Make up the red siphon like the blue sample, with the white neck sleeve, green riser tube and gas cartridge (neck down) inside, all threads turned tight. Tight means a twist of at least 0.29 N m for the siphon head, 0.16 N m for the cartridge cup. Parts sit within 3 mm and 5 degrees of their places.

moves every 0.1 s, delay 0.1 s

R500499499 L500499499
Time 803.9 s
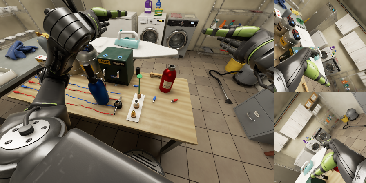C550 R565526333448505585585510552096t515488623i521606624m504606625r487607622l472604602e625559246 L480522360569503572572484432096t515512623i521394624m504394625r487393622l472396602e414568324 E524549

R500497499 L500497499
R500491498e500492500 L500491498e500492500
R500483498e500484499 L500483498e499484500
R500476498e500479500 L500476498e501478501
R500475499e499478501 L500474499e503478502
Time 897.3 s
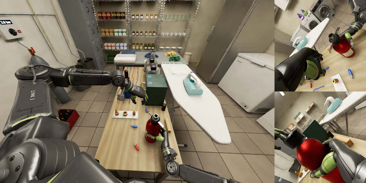C539 R528648328427509568568500573089t516489623i521594626m504593626r488593622l473592608e599608243 L503612355500598518400501498033t515477624i524429625m506430625r490459566l479461560e409549322 E530539

L463531521507499500500
L463531520507499500500
L462532517506500501500
L461532516506500501500
L459531514507500500500
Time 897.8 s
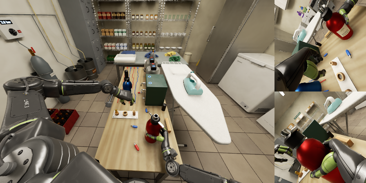C539 R528648328427509568568500573089t516489623i521594626m504593626r488593622l473592608e599608243 L482629367499595530400500497033t515477624i523429626m506429625r490460566l478461560e399557315 E530539

L458531512507499500500
L460530510507499501500
L462528508506500501500
L469523505505500501500
L479515503504500501500
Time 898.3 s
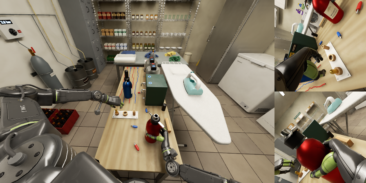C539 R528648328427509568568500573089t516489623i521594626m504593626r488593622l473592608e599608243 L460647374499591540400500496033t515477624i523429626m506429625r490460566l478461560e394561309 E530539

L489507501
hold
hold
hold
L501498499
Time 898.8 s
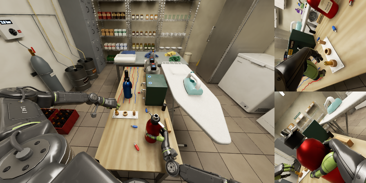C539 R528648328427509568568500573089t516489623i521594626m504593626r488593622l473592608e599608243 L454651376498590544400500496033t515477624i523429626m506429625r490460566l478461560e394562308 E530539

L502499500
L505500501
L507502502
L507507503
L506511502t500495500i500506499m500504500
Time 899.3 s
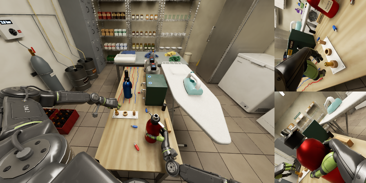C539 R528648328427509568568500573089t516489623i521594626m504593626r488593622l473592608e599608243 L456653377498590544400500496033t515477624i523429626m506429625r490460566l478461560e395562309 E530539

L503514500
L501514499i500506499m500504500
L500511499t500496500i500504500m500504500
L501507499t500496500i500503500m500504500
Li500503500m500504500
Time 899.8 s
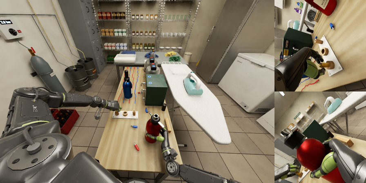C539 R528648328427509568568500573089t516489623i521594626m504593626r488593622l473592608e599608243 L457660378498590543400500496021t515472624i523437625m506435625r490460566l478461560e398566313 E530539

Lt500496500i500504500m500504500
Lt500496500m500504500
Lt500496500i500504500m500504500
Lt500501500i500499500m500505500
L500497499m500505500
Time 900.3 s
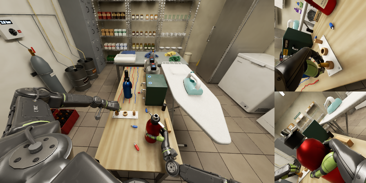C539 R528648328427509568568500573089t516489623i521594626m504593626r488593622l473592608e599608243 L457661378498590544400500496013t515468625i524440626m506441625r490460566l478461560e399566313 E530539

L500495499t500498500i500501500m499500500
L501489498t501493498i500504499m500500499r500500499l501500499
L503478498t501489497i499506498m500501498r500500497l501500497
L506469497500501500500t501487496i499507498m500504498
L516464495500503500500t501489497i499508498r500500497l501500497
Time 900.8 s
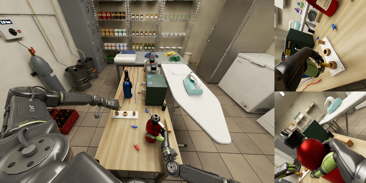C539 R528648328427509568568500573089t516489623i521594626m504593626r488593622l473592608e599608243 L457654377498590544400500497010t515466624i524439625m506443624r490460565l479461558e397564312 E530539

L525462492500504500500r500500497l501500497
L534462489499505500500i498509497
L540464486499506500500t503491498r500500497l500500498
L542465485499507500500r500500497l500500498
L541465483499507500500
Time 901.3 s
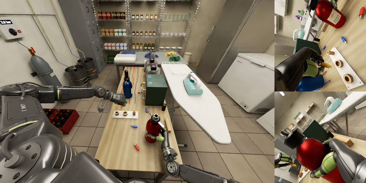C539 R528648328427509568568500573089t516489623i521594626m504593626r488593622l473592608e599608243 L474635372502590543400500506008t514465624i524439626m506445624r490460560l479461555e396560311 E530539

L540464480499507500500m500501500r500499497l500499498
L539464479499508500500
L538464477499508500500
L537465476499507500500t503491497i498509497r500499499l500499499
L536465474499507500500
